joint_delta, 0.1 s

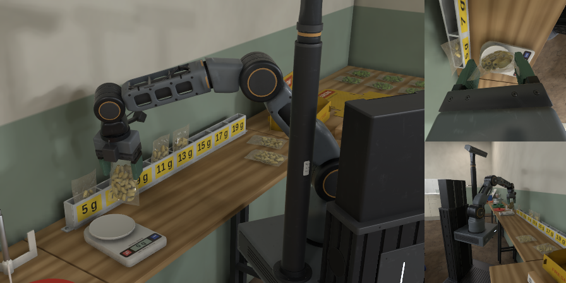R joints -74 31 74 -11 80 115, 240 479 165, 16 -13 -98, -63 -78 0, 68. Torso joints 386. Base. Camera -973 732 758, 85 -34 -39, -37 -93 0

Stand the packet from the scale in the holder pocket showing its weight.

R543434597470454398499 B500500500
